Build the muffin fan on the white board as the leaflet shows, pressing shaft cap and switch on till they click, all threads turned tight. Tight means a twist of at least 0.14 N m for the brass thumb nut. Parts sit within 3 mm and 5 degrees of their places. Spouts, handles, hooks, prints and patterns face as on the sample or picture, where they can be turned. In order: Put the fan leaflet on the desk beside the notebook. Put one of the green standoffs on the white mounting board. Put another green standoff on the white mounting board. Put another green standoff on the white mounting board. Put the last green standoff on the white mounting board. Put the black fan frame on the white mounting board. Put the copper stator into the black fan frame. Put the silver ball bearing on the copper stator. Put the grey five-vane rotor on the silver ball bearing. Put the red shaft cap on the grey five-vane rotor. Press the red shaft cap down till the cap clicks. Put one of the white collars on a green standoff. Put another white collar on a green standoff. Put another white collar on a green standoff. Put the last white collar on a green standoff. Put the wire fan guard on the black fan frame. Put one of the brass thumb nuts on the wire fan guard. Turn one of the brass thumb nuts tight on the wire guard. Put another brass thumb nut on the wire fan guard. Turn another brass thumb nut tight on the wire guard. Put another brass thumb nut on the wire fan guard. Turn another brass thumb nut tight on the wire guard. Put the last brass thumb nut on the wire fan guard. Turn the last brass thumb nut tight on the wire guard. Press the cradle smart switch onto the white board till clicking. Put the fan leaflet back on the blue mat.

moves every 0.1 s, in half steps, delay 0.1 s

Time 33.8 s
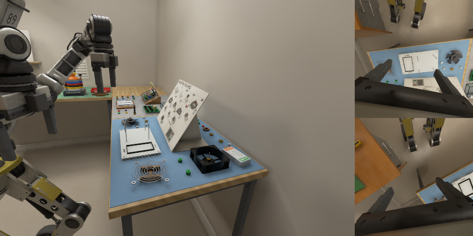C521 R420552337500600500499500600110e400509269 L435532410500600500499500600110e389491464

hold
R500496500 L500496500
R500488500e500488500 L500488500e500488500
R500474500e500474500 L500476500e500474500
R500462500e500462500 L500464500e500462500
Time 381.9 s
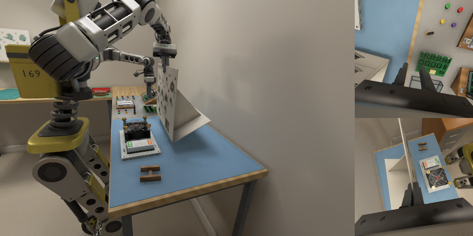C521 R488518453511588453404497472003e470463408 L455563522500600500464500593031e386500539

R500546500
R500528500
R500518500
hold
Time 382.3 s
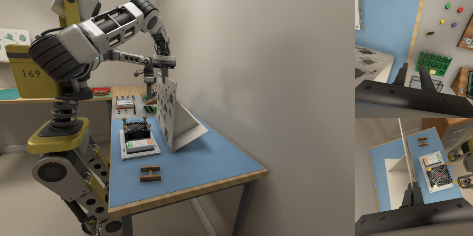C521 R488530453511588453404497472003e472468409 L455563522500600500464500593031e386500539

hold
hold
R500506500500500500537
hold
hold
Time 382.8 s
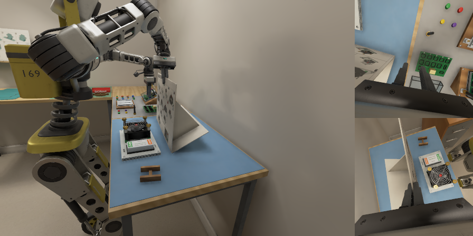C521 R488530453511588453404497472012e472468409 L455563522500600500464500593031e386500539

hold
R504500500504500500500
R513502506510500503500
R525504514517502506500
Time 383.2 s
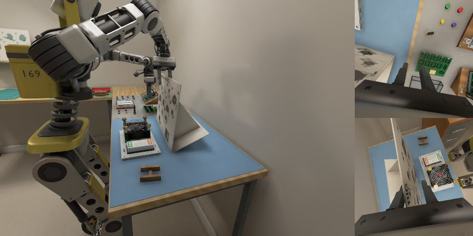C521 R488531453511588454404497472040e473468409 L455563522500600500464500593031e386500539

R537508522527502509500
R546510525533500508500
R549510526536500509500
R548512528535500512500
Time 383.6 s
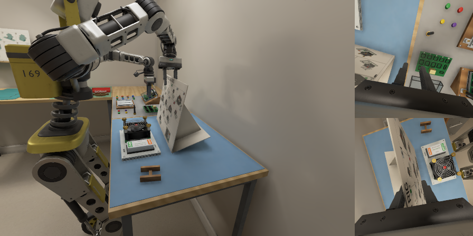C521 R495533457506595470404498472040e478468404 L455563522500600500464500593031e386500539

R548514528535502512500
R545514525534502510500
R539512521529500508500
R531512518525500507500
